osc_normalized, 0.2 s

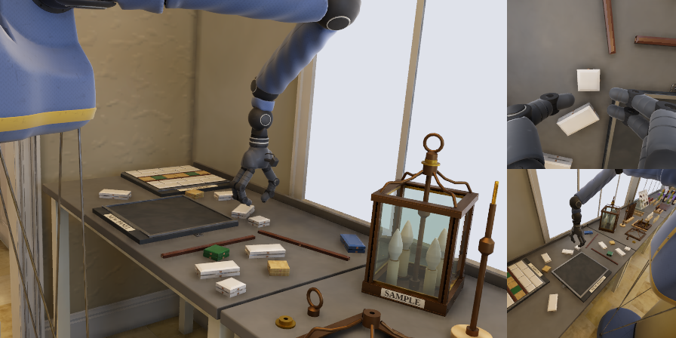R 689 -304 74, -1 0 -100, -95 31 1, 53, tips 0 -38 163, 15 37 164, -15 37 164. Base. Camera -726 -1179 553, 83 52 -22, 54 -84 6

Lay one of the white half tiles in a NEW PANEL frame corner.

[-0.001, -0.078, -0.037, -0.005, -0.007, 0.081, 0.29, 0.000, 0.000, 0.000, 0.000, 0.000, 0.000, 0.000, 0.000, 0.000, 0.000, 0.000, 0.000]
